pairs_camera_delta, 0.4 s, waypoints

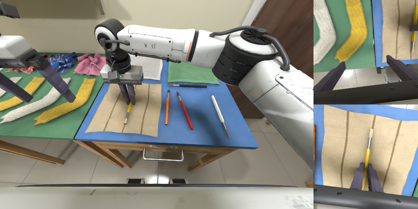R -114 -14 475, 0 62 78, -100 -6 5, 13. L -339 -22 335, 0 62 78, 100 0 0, 128. Base. Head 0 52. Camera 1178, 0 -62 -78

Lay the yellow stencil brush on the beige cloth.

R: position x=+0 y=+0 z=+0 grip=+17 | base forward=+0 left=+0 turn_left=+0.0 | head pan=+0.1 tilt=+0.0
